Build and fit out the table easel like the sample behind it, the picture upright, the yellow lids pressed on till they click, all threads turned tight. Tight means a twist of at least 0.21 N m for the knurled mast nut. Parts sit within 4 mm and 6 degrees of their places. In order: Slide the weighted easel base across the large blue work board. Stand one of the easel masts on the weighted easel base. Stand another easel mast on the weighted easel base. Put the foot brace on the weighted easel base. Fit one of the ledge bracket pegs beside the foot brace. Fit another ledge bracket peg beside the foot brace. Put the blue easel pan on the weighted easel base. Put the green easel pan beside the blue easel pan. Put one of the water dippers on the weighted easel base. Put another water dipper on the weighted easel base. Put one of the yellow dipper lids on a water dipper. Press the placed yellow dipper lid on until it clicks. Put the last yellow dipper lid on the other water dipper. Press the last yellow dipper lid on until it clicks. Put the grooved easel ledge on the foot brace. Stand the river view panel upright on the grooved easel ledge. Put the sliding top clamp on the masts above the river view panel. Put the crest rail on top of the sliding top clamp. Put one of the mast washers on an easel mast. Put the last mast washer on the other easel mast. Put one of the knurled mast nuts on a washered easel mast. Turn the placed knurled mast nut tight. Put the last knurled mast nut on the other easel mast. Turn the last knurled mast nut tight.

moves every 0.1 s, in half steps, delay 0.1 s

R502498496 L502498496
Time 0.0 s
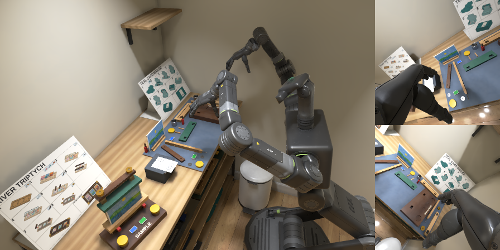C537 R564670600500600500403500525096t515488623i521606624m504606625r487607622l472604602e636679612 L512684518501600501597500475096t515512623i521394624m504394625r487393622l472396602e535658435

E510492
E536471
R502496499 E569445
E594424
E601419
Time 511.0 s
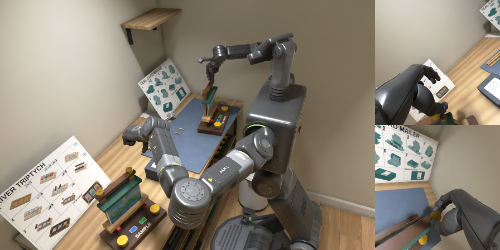C537 R526687613500600500480500598017t513531624i523562625m507565626r490543556l478541551e612641593 L441672452480596517575527439055t515488624i524418625m507418625r490460566l478461560e493638354

R500498500500564500500
R500498500500564500500
R501498498500556500500t510533485i499487495m498480490
R501498498500534500500
hold
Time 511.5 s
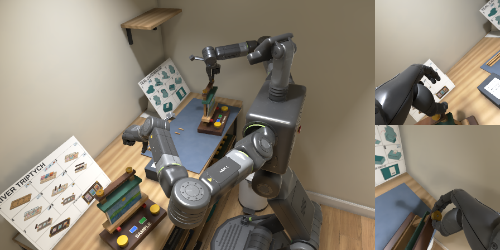C537 R526687613500600501530499596017t510532623i524560624m506567626r490543556l478541551e598636594 L440672452480596517575527439055t515488624i523418625m507418625r490460566l478461560e493638354

hold
hold
hold
R500496500498516499500
R498496499498532499500t511532485i496487495m501481492e464486495
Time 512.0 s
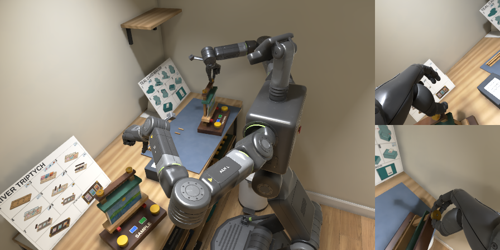C537 R526687613500600500532500595016t512532623i526561625m504565625r490543556l478541551e597636594 L441672452480596517575527439055t515488624i523418625m507418625r490460566l478461560e493638354

R496496500500542500500
R496496498500540500500
R499498497500526500500
R499498497500512500500
Rt514531485i496486494m502480490
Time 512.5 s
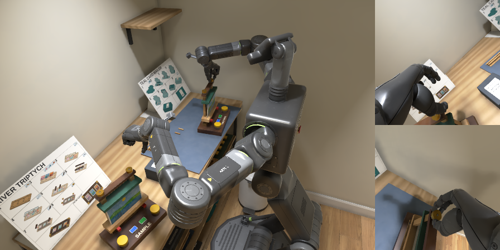C537 R525687613500600500556500583015t511533623i525561625m503566626r490543556l478541551e589634593 L440672452480596517575526439055t515488624i524418625m507418625r490460566l478461560e493638354

hold
hold
R503498499500494500500t507517495i497492498m499489496
R504498502500486500500t499500500i500499500m499499500
R504498502500480500500t499499500i500501500m499500500
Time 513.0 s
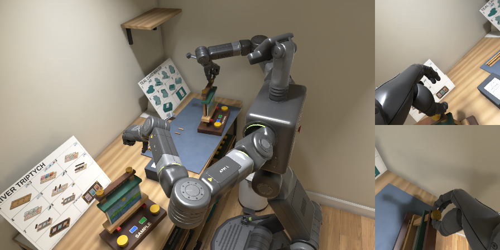C537 R525687613500600500554500584017t511533623i526562625m505567626r490543556l478541551e589634593 L440672452480596517575526439055t515488624i524418625m507418625r490460566l478461560e493638354

R503498499500478500500t500499500m500501500
R503498499500482500500t500499500i499502500m500502500
R502498501500488500500t500498500i500502500m500503500
R502498501499494502500t502490500i500509500m500508499r500498503l500499503
Rt504488500i499509500m501507499r500497504
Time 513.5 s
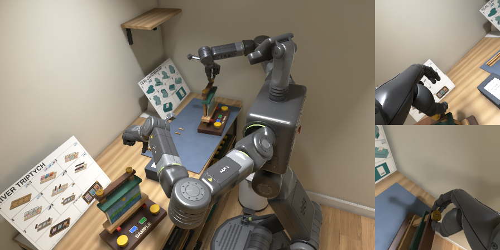C537 R525687613501600500541500591024t511529624i526565625m505570626r490543556l478541551e593635593 L441672452480596517575527439055t515488624i524418625m507418625r490460566l478461560e493638354

Rt504492501m501503500r500498506l501498506
Rt502498500i498502500m501499500
Rt501501500m501498500l500500503
R502498501501492498500i499501500m501499500r500500504l500500503
R504498502501476498500t501508499i500498500m500497499r500500503l500500502
